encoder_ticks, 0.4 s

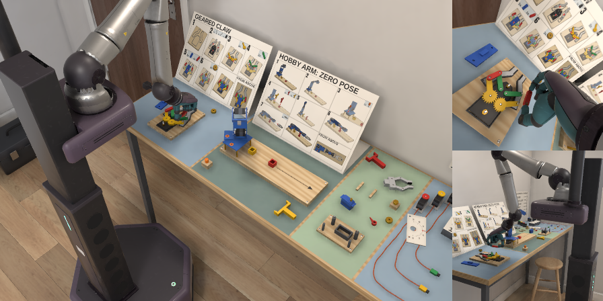R joints -9 69 -10 124 -14 -51 10, 422 26 59, 0 0 -100, 98 19 0, 22, tips 16 21 107, 17 72 108, 6 44 67, -10 41 59, -22 40 54. Torso joints 863. Base. Camera -442 -1038 1248, 50 49 -72, 68 -74 -3
1942,2831,1933,3458,1890,1470,2164,22,16,21,107,17,72,108,6,44,67,-10,41,59,-22,40,54,863,0,0,2048

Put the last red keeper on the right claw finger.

1945,2851,1934,3432,1880,1473,2162,7,16,24,106,18,69,107,6,44,67,-10,41,59,-22,40,54,863,0,0,2048
